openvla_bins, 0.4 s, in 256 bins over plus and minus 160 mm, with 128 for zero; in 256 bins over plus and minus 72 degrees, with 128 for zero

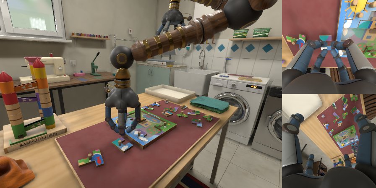R 185 -318 848, -3 95 30, -54 24 -80, 195, tips 0 -110 179, 109 0 179, 0 109 179, -109 0 179. L -73 143 561, -3 95 31, -2 -31 95, 22, tips 0 21 179, 21 0 179, 0 -21 179, -21 0 179. Camera 388, 3 -95 -30

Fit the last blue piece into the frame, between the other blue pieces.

128 128 128 128 128 128 255 128 128 128 128 128 128 128 128 128 128 128 128 120 152 117 128 128 128 28 128 128 128 128 128 128 128 128 128 128 128 128
